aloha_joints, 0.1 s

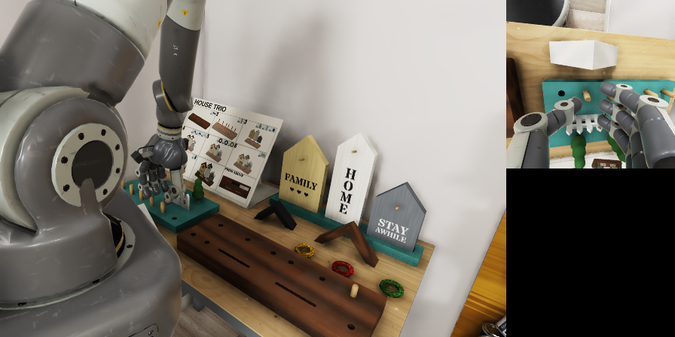R joints -31 38 24 115 -21 28 -49, 351 432 84, -5 18 -98, -24 95 19, 26, tips 0 -26 176, 30 23 178, 0 23 178, -30 23 178. Torso joints 801. Base. Camera 41 -315 492, 60 71 -38, 78 -62 8
[-0.540, 0.672, 0.423, 1.998, -0.372, 0.482, -0.857, 0.17, 0.000, -0.026, 0.176, 0.030, 0.023, 0.178, 0.000, 0.023, 0.178, -0.030, 0.023, 0.178, 0.801, 0.000, 0.000, 0.000]

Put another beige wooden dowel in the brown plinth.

[-0.539, 0.678, 0.421, 2.000, -0.371, 0.472, -0.855, 0.17, 0.000, -0.026, 0.176, 0.030, 0.023, 0.178, 0.000, 0.023, 0.178, -0.030, 0.023, 0.178, 0.801, 0.000, 0.000, 0.000]
